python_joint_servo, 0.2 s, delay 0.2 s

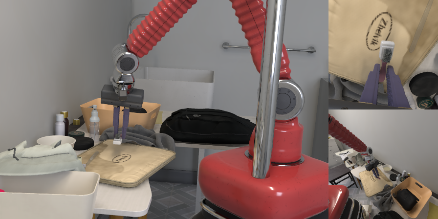R joints -44 19 120 -30 38 -70, 435 278 87, 29 -15 -95, 67 74 9, 15. Camera -804 1107 498, 76 -62 -21, -62 -78 4
arm.servo_j([-0.760, 0.336, 2.089, -0.516, 0.671, -1.230])
arm.gripper.move(0.015)

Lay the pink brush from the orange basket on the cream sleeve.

arm.servo_j([-0.804, 0.394, 2.135, -0.576, 0.593, -1.108])
arm.gripper.move(0.008)
